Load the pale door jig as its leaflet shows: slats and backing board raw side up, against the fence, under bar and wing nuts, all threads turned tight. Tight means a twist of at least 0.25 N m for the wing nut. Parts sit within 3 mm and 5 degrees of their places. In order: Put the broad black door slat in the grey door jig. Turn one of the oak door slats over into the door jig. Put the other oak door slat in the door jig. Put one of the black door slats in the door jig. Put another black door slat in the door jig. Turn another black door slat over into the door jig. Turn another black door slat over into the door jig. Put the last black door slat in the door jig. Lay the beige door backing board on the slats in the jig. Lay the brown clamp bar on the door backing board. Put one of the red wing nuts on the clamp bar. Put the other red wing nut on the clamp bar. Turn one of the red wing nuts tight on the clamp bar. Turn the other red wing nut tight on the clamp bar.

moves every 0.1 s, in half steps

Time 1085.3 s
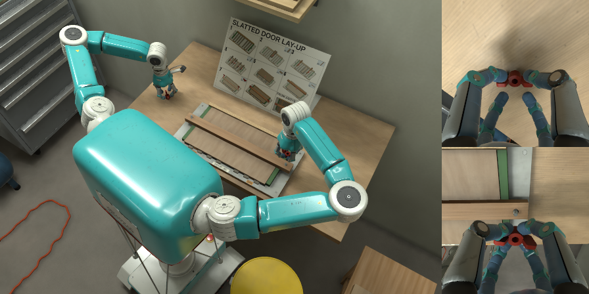C557 R551768420500600499520499402012t500487621i513500622m500513621r487500621e578720353 L438793513500600500590500457032t500523623i523500623m500477623r477500623e368720512

Rt501517489i475498483m504478486r522498486 L500526500
Rt501517489i475498483m504478486r522498486 L498520499
Rt501518489i475498483m504478486r522498486 L498512499
Rt501518489i475498483m504478486r522498486
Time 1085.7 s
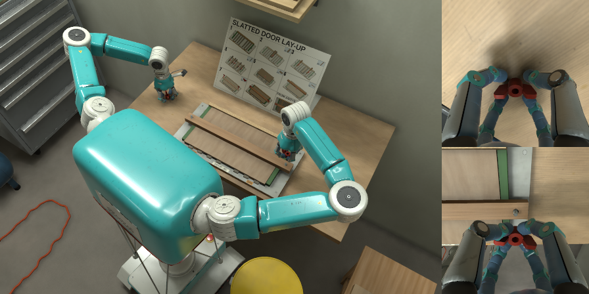C557 R551768420500600499520499402012t500487621i513500622m500513621r487500621e578720353 L438797513500600500590500456032t500523623i523500623m500478623r477500623e369723513

Rt501517489i475498483m504478486r522498487
Rt501518489i475498483m504478486r522498487
Rt501518489i475498483m504478486r522498486
Rt501518489i475498483m504478486r522498486
Rt501518489i475498483m504478486r522498486 Lt500492500i492500500m500508500r508500500
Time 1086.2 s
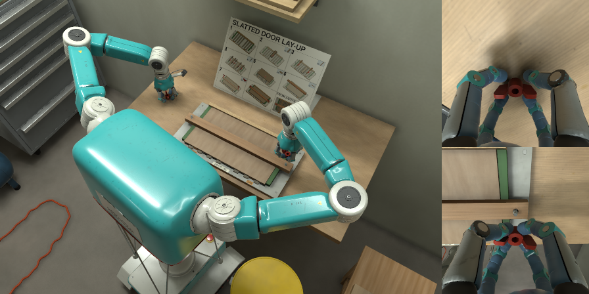C557 R551768420500600499520499402012t500487621i513500622m500513621r487500622e578720353 L438797513500600500590500456032t500523623i523500623m500478623r477500623e369723513

Rt501518489i475498483m504478486r522498486 Lt500495499i495500498m500505498r505500498
Rt501518489i475498483m504478486r522498486 Lt500489495i484500493m500517493r516500493
Rt501518489i475498483m504478486r522498486 Lt500483490i475500485m500526485r525500485
Rt501518489i475498483m504478486r522498486 L499496497t500483490i475500485m500525485r524500485
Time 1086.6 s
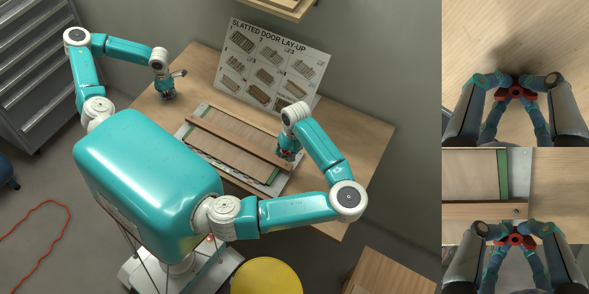C557 R551768420500600499520499402012t500487621i513500622m500513621r487500622e578720353 L438798513500600500590500456014t500515620i514500620m500487620r486500620e369723513

Rt501518489i475498483m504478486r522498486 L499486497t500485492i478500487m500521487r522500487
Rt501518489i475498483m504478486r522498486 L501470498t500484491m500519488
Rt501518489i475498483m504478486r522497486 L502448496
Rt501518489i475498483m504478486r522497486 L508426486501494498500
